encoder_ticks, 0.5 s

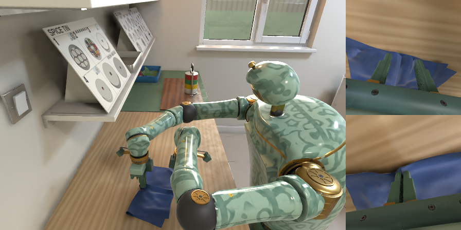R joints 105 -1 -86 58 -129 113 28, 609 24 27, -6 1 -100, -12 -99 -1, 3. L joints 113 23 -92 116 120 -105 120, 473 41 57, 13 -3 -99, 12 99 -1, 44. Torso joints 152. Base. Camera 480 656 676, 3 -88 -47, -100 -4 2
3244,2039,1065,2704,585,3332,2370,3,3336,2307,1004,3364,3412,848,3411,44,152,0,0,2048

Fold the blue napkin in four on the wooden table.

3279,2040,1066,2711,602,3365,2362,2,3336,2307,1004,3364,3412,848,3411,44,152,0,0,2048
